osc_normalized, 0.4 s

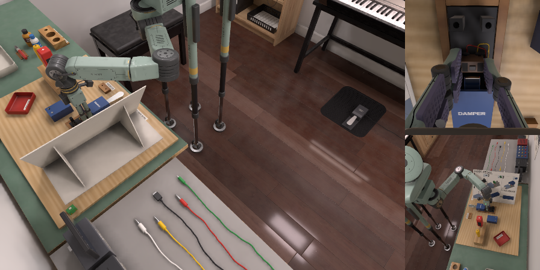R 676 98 50, 0 0 -100, -1 -100 0, 27. Base. Camera 833 966 941, -40 -41 -82, -72 70 -1

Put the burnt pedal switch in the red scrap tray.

[0.001, -0.001, 0.145, 0.000, 0.000, 0.000, 0.69, 0.000, 0.000, 0.000]
